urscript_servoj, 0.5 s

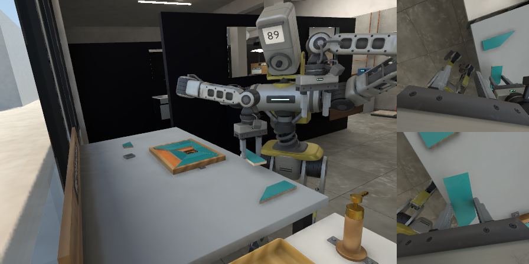R joints 108 25 -101 118 -77 80 -141, 335 -44 70, 0 0 -100, 77 -63 0, 49. L joints 134 48 -97 121 128 -97 105, 300 161 226, 0 0 -100, 52 -85 0, 55. Torso joints 369. Base. Camera 1110 275 386, -79 -56 -25, -56 82 -8
servoj([1.8849, 0.4319, -1.7612, 2.0530, -1.3438, 1.3910, -2.4534]) # right
rq_move(140) # right
servoj([2.3364, 0.8364, -1.6973, 2.1204, 2.2411, -1.6854, 1.8371]) # left
rq_move(127) # left
set_torso([0.369])
set_base([0.000, 0.000, 0.0000])

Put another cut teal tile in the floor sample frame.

servoj([1.9720, 0.8015, -1.8898, 2.1359, -1.3532, 1.4113, -1.7456]) # right
rq_move(161) # right
set_base([0.000, 0.000, -0.0003])
